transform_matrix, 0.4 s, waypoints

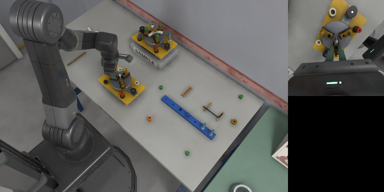R 401 108 112, 0 0 -100, -80 -60 0, 14. Base. Camera 34 -464 1068, 35 35 -87, 69 -72 -1
matrix: 0.596 -0.803 0.000 0.401 -0.803 -0.596 0.000 0.108 0.000 0.000 -1.000 0.112; gripper: 0.014
base: 0.000 0.000 0.000

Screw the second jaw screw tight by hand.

matrix: 0.907 -0.421 0.000 0.403 -0.421 -0.907 0.007 0.104 -0.003 -0.006 -1.000 0.112; gripper: 0.000
base: 0.000 0.000 -0.001
